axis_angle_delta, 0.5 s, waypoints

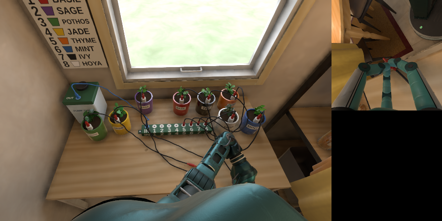R -23 -411 26, -61 8 -79, 76 -24 -61, 0, tips 0 1 145, 10 6 152, -10 6 152. Base. Head -40 52. Camera 87 -49 773, 47 -40 -78, -65 -76 0

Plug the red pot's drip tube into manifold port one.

position: 3.4 -0.9 0.2; rotation: 0.34 0.34 0.88 11.6; gripper: 1.2; thumb: 0.0 1.1 -1.0; index: -3.0 -1.7 -2.7; middle: 2.9 -1.7 -2.7
base: 0.0 0.0 0.0
head: 0.1 0.0
